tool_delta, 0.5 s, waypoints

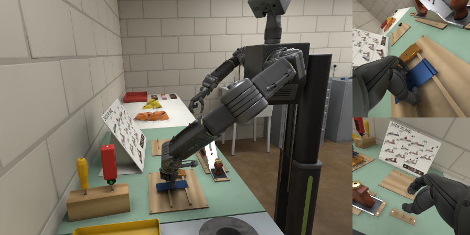R 109 328 1293, 2 93 -37, -100 0 -6, 32, tips 12 17 104, 20 62 105, 5 62 106, -8 34 56, -18 34 49. L -29 492 792, 0 100 0, 17 0 -99, 28, tips 13 -11 91, 13 -67 91, 5 -37 58, -8 -34 52, -18 -33 47. Base. Camera 1357, -1 27 96, 100 3 0

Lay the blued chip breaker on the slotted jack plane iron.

R500500500500500500501t499500500i500500500m500500500r500500500l500500499 L499500492500500500485t500496499i501505499m500500499r500499498l500500498 B500500500
